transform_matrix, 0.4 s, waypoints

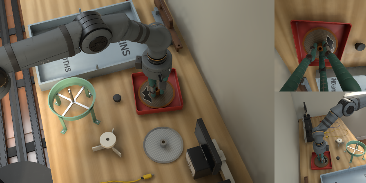R 690 63 21, 0 0 -100, -81 -59 0, 22. Camera 452 -657 1187, 12 53 -84, 96 -28 -4
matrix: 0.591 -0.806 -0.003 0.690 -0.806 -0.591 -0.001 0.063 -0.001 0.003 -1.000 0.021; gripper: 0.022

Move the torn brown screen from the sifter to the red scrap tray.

matrix: 0.597 -0.803 -0.003 0.691 -0.803 -0.597 0.000 0.064 -0.002 0.002 -1.000 0.021; gripper: 0.037
